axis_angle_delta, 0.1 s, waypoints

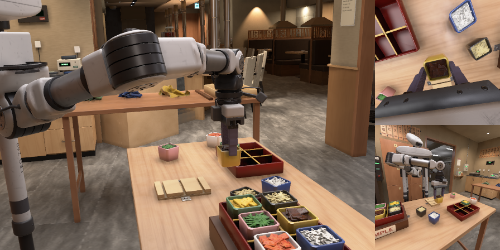R 715 130 114, 0 0 -100, 19 -98 0, 56. Base. Camera 631 -796 405, -3 97 -24, 100 2 -3

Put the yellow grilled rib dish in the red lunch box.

position: 2.8 4.9 0.0; rotation: -0.10 -0.20 -0.97 1.1; gripper: 5.2
base: 0.0 0.1 0.0
